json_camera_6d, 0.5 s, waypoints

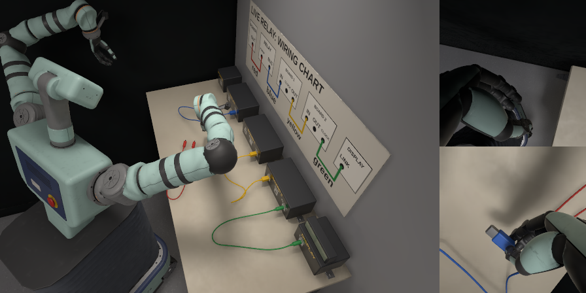R -47 -115 1145, 2 -38 92, -17 91 38, 5, tips 15 48 97, 18 68 106, 3 63 106. L -455 -366 1172, 64 59 49, 73 -27 -63, 24, tips 13 -21 105, 18 -58 105, 3 -58 106. Base. Camera 926, -1 -65 -76
{"right": {"position": [-0.047, -0.115, 1.145], "rotation": [0.985, 0.167, 0.046, -0.172, 0.910, 0.378], "gripper": 0.005, "thumb": [0.015, 0.048, 0.097], "index": [0.018, 0.068, 0.106], "middle": [0.003, 0.063, 0.106]}, "left": {"position": [-0.455, -0.366, 1.172], "rotation": [0.242, -0.758, 0.606, 0.729, -0.270, -0.629], "gripper": 0.024, "thumb": [0.013, -0.021, 0.105], "index": [0.018, -0.058, 0.105], "middle": [0.003, -0.058, 0.106]}, "base": [0.000, 0.000, 0.000]}

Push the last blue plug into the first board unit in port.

{"right": {"position": [-0.011, -0.096, 1.139], "rotation": [0.982, -0.156, 0.108, 0.073, 0.838, 0.541], "gripper": 0.000, "thumb": [0.016, 0.060, 0.088], "index": [0.018, 0.057, 0.105], "middle": [0.004, 0.057, 0.105]}, "left": {"position": [-0.454, -0.366, 1.172], "rotation": [0.242, -0.758, 0.606, 0.728, -0.270, -0.629], "gripper": 0.024, "thumb": [0.013, -0.021, 0.105], "index": [0.018, -0.058, 0.105], "middle": [0.003, -0.058, 0.105]}, "base": [0.000, 0.000, 0.000]}
